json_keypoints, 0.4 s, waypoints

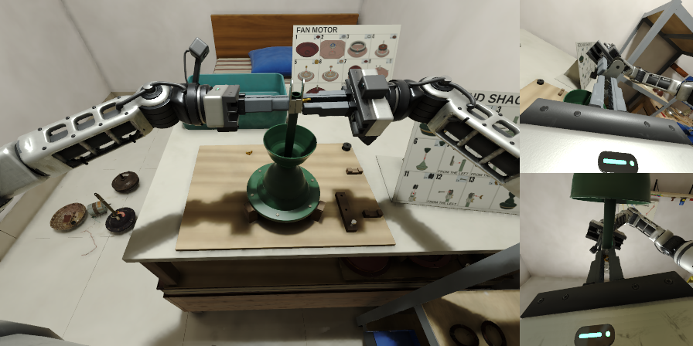R 462 -24 311, -17 98 -2, -94 -17 -29, 10. L 454 23 314, 17 -99 1, -93 -16 32, 9. Base. Head 8 49. Camera 118 11 513, 65 10 -75, 15 -99 0
{"right": {"points": [482.7, -142.2, 314.0, 476.1, -21.5, 315.8, 448.1, -26.5, 307.1]}, "left": {"points": [433.5, 141.7, 313.5, 440.1, 21.2, 319.1, 467.4, 25.8, 309.8]}, "base": [0.0, 0.0, 0.000], "head": [0.146, 0.851]}

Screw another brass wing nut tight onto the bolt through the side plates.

{"right": {"points": [482.9, -142.2, 316.5, 471.6, -22.4, 310.9, 452.8, -25.6, 317.8]}, "left": {"points": [433.3, 141.1, 313.9, 445.4, 21.4, 308.7, 461.6, 24.3, 320.2]}, "base": [0.0, -0.1, 0.000], "head": [0.144, 0.850]}
